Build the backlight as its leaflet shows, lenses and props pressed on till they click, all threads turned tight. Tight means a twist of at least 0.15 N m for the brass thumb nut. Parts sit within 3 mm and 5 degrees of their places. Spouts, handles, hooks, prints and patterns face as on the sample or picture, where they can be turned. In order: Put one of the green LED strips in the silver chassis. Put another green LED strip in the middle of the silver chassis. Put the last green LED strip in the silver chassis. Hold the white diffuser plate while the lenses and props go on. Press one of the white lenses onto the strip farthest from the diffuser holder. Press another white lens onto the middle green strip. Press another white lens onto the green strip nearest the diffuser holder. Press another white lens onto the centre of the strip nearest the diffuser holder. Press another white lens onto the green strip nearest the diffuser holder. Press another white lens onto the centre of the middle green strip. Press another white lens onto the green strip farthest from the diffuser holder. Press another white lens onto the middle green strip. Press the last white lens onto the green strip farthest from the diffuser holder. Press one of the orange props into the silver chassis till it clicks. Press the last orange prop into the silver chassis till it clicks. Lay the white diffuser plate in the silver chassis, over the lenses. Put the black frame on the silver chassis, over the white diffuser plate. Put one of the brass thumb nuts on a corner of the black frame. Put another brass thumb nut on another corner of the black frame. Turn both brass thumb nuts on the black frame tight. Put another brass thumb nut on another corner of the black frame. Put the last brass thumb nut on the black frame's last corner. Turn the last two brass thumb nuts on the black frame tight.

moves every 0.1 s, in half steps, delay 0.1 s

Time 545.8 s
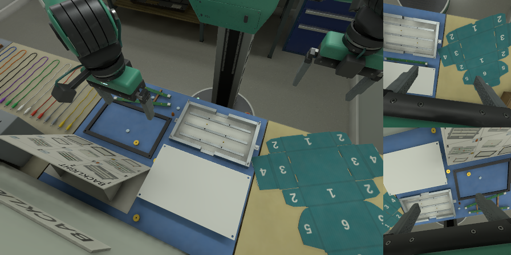C560 R461599315500600500409500541110e410555397 L579595323500600501592500460110e667554347

B522514509
B515509506
B508505503
hold
hold
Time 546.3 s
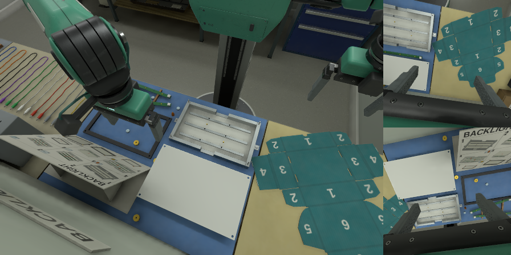C560 R466599303500600500408500538110e414555380 L584595314500600501593500463110e672554338

hold
hold
hold
hold
hold
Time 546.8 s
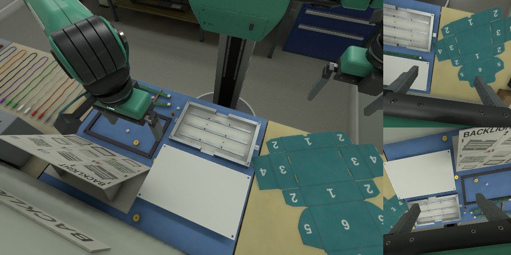C560 R466599303500600500408500538110e414555380 L584595314500600501593500463110e672554338

hold
R494484513500500500460
R487478525500500500460
R477504551500500500460
R464538577500502500460
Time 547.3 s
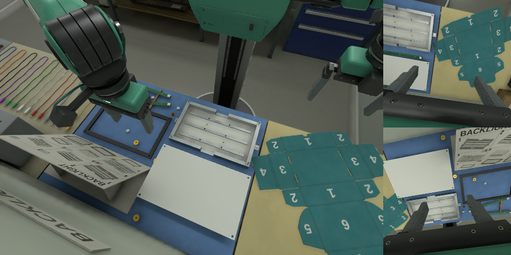C560 R465597306500600500408500538070e413554382 L584595314500600501593500463110e672554338

R454560594500502500462
R452566602
R453570605
R454570603501502498500
R452568602
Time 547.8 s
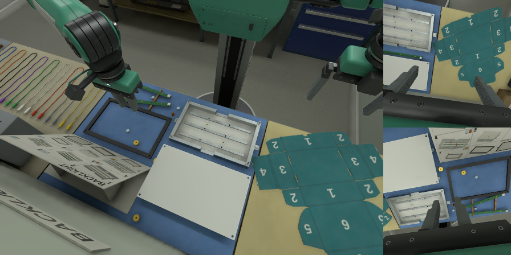C560 R453614330500600499408500539029e396562401 L584595314500600500593500463110e672554338

R452568602e454530601
R453568605e462526603
R453568605500502500500e468526605
R454570603
R452566600
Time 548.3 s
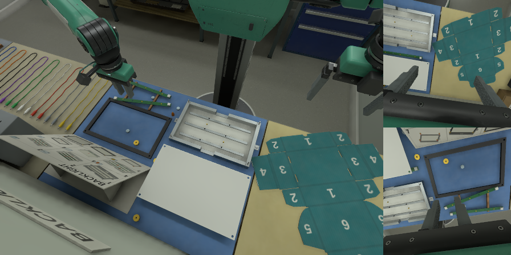C560 R441632357500600499409501541029e385571429 L584595314500600500593500463110e672554338

R454568603502502501500
R454568603
R454570603
R454568603500502500500
R454568603
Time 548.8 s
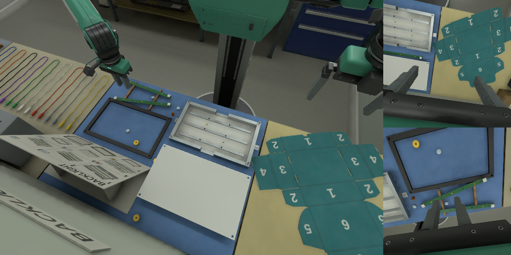C560 R428651384500600500409500542029e383576460 L584595314500600500593500463110e672554338

R454568601
R454568601500502500500
R454568601
R454568603
R454568601500502500500
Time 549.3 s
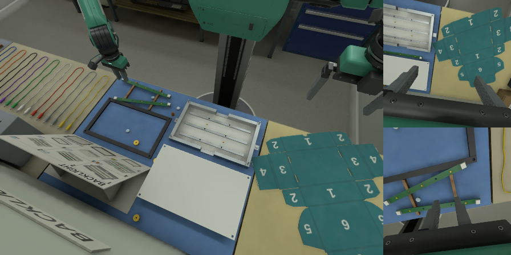C560 R416669410500600499410501543029e389573488 L584595314500600500593500463110e672554338

R455566599
R459562594e522484543
R468556572e513494525
R479546546
R490528524 L502500501
